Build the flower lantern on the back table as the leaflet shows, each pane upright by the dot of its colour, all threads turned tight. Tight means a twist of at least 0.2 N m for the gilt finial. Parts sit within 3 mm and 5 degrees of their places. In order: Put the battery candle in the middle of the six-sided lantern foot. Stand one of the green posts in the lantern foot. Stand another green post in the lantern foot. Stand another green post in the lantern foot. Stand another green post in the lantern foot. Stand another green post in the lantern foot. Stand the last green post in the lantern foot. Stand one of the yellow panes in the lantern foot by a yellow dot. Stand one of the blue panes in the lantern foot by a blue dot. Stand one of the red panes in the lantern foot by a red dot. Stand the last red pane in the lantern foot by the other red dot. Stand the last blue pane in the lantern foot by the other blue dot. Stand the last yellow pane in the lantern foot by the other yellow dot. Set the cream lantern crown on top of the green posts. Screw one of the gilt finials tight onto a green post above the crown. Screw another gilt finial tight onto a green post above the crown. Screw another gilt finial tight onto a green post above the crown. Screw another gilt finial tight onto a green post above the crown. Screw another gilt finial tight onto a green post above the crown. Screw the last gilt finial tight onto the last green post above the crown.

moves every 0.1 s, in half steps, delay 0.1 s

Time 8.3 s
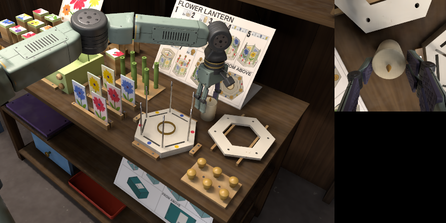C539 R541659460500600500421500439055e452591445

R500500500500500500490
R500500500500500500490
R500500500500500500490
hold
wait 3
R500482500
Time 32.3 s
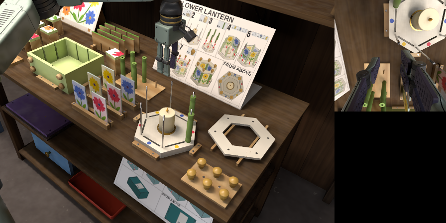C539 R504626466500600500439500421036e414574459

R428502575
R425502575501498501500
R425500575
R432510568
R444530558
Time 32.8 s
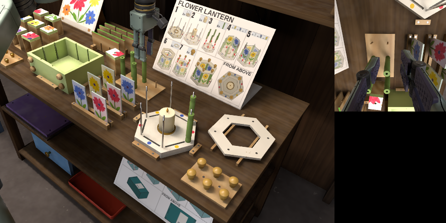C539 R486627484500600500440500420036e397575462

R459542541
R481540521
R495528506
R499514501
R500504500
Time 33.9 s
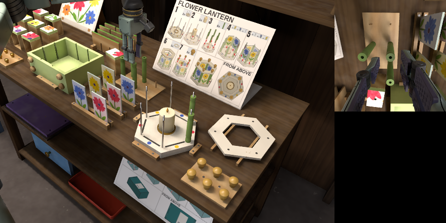C539 R475636496500600500440500420036e391581463

R500558500
R500554500
R500538500
R500520500
hold
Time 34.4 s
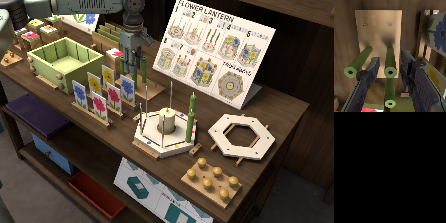C539 R475649495500600500440500420036e391587464

hold
R500500500500502500464
hold
hold
hold
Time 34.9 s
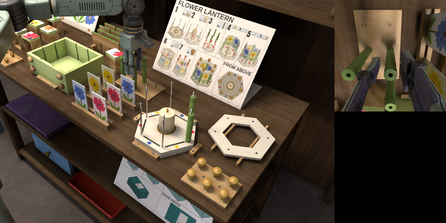C539 R475650496500600500439500421032e391587464

hold
hold
hold
hold
hold
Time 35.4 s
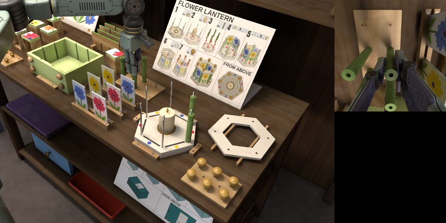C539 R475650495500600500439500421015e391587464

hold
R500482500
R500464500
R500446500
R500430500
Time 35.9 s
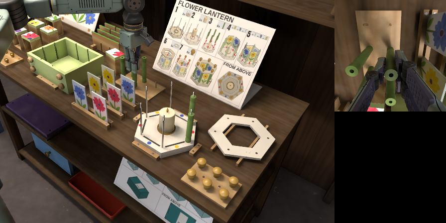C539 R475647496500600500439500421015e391586464

R500410500
R500396497
R504388490
R509396478
R518414451
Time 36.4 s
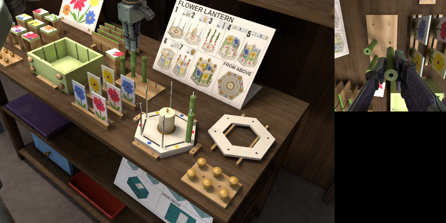C539 R475625495500600500439500421015e392574461

R527436424
R533464408
R537486398
R538500394
R537500395
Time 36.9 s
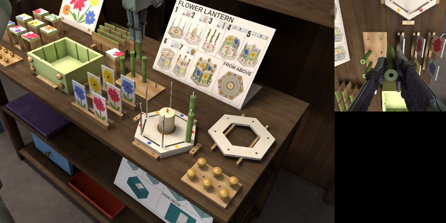C539 R482608475500600501439500421015e396565458

R537500392
R537500395
R538500394e542502498
R538500394e551514501
R538502396e554506495
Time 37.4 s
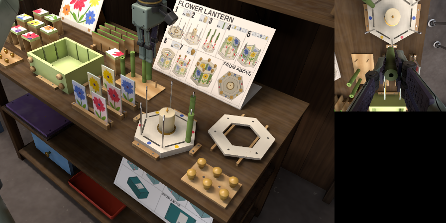C539 R492607446500600501439500421015e404562456

R538500394e558494488
R534500401e555492485
R532504410e559516492
R524512435e549526497
R514520461
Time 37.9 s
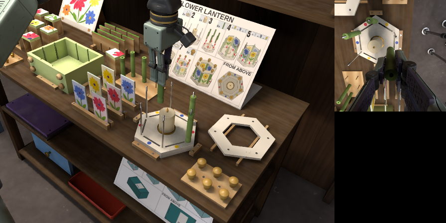C539 R502608419500600501439500421015e420563453

R505514486
hold
hold
R501512501
R501524501497500500500
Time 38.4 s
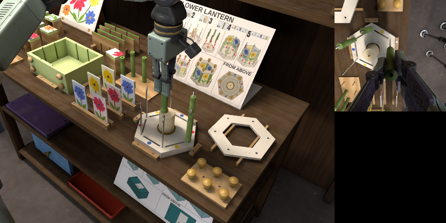C539 R504611414500600500439500421015e424565453

R501530501
R500532503
R500548500
R500568500
R500586500
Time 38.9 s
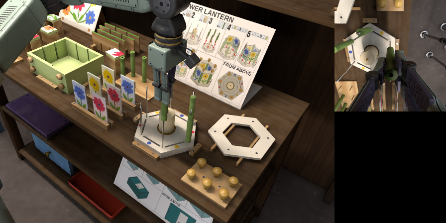C539 R504619415500600499439499421015e424569455

R500596500
R500586500
R500572500
R500552500
R500534500
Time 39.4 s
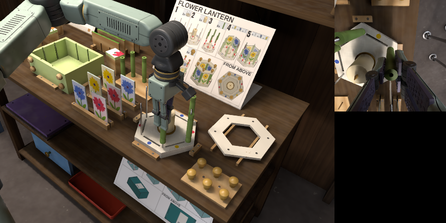C539 R504642415500600499439499421015e424579458

R500514500
R500504500
hold
hold
R500502500500500500521
hold
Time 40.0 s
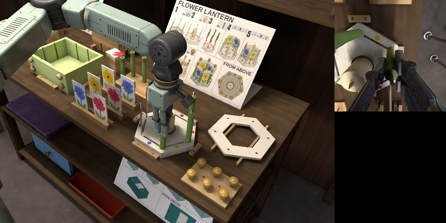C539 R504646414500600499439499421015e425581458

hold
hold
hold
hold
R500490500
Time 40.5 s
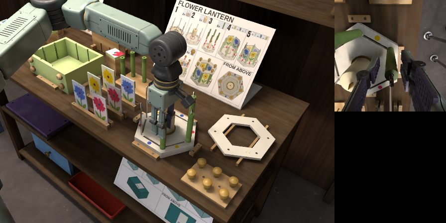C539 R504647414500600499439499421036e425581458

R500474500
R499448501
R499422504
R494418527
R487434561
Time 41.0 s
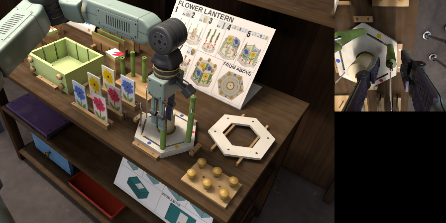C539 R504636415500600499439499421036e424576457

R480462593
R476486606
R475498613
R475500613
R475500613
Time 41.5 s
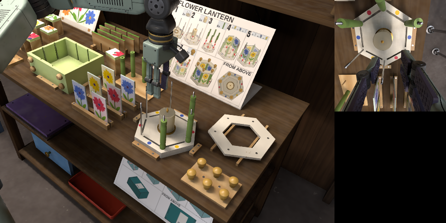C539 R499627438500600498439499421036e411575460

R475500613503498500500
R474502612
R475502610
R475500610
R476500609
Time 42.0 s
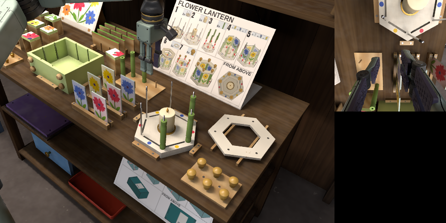C539 R492627468500600499440499420036e402578462

R476500609503500500500
R476500611
R479510606
R480528593
R486540569
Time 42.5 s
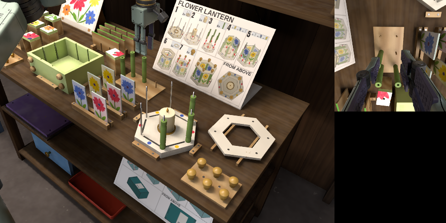C539 R486627495500600499440499420036e403580462

R494542536
R500532511
R501516501
hold
hold
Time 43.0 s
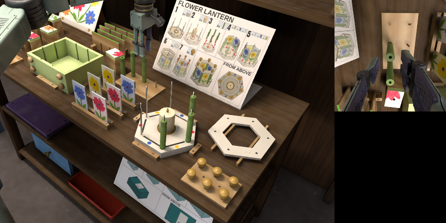C539 R483636507500600499439499420036e405585463

R501514499
R501530499
R501548499
R501558499
R500554500
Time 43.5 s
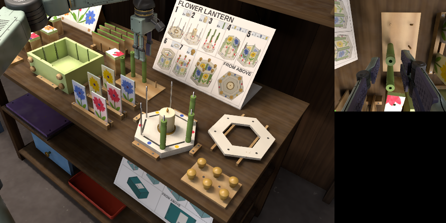C539 R483640506500600500440500420036e404587464

R500540500
R500520500
hold
hold
R500500500501500499464
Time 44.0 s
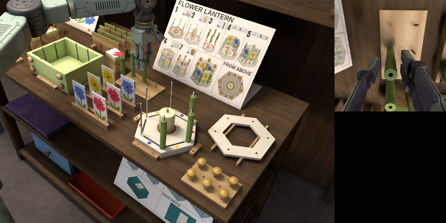C539 R483650506500600500440500420036e404591464

hold
hold
hold
hold
hold
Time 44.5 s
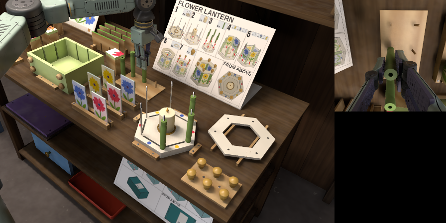C539 R483650506501600500440501420016e403591464

hold
hold
hold
hold
R500486500
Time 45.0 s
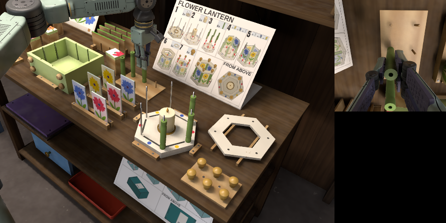C539 R483650506501600500440501420015e403591464

R500468500
R500448500
R501434499
R501418499
R499402499
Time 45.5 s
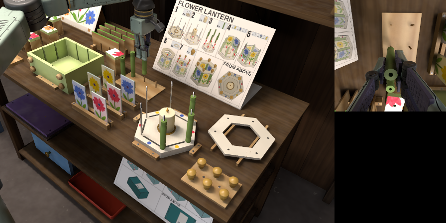C539 R484638506501600500440501420015e404587464

R501394496
R507396487
R520408464
R529428442
R539456425
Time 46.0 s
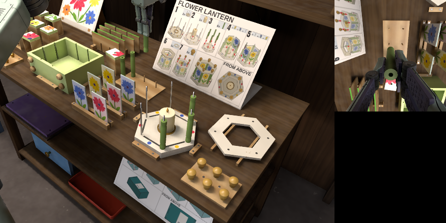C539 R486612501501600500440501420015e408574460

R546480412499500501500
R550494405
R548496406
R548498403e528500496
R547502407
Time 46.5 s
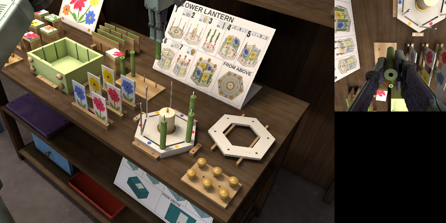C539 R499607477500600501440501420015e412569458

R546504412
R542504419
R527512444
R516518468
R507514490
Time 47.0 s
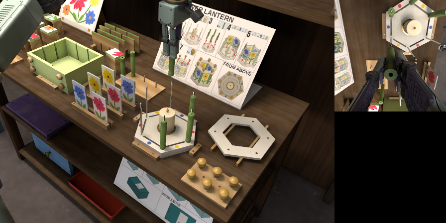C539 R508609457500600501440500420015e420569456

R503506497
hold
hold
R500510503
R500522503
R500528503
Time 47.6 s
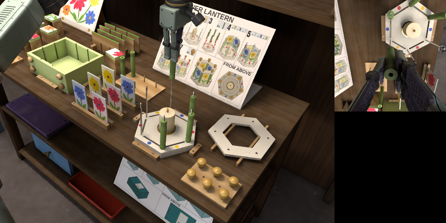C539 R509611456500600500440500420015e421570456

R500532500
R500550500
R500570500
R499586501
R500594500
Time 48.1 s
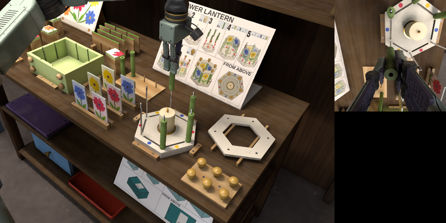C539 R509623457500600500440500420015e420575458

R500588500
R500574500
R500550500
R500532500
R500514500
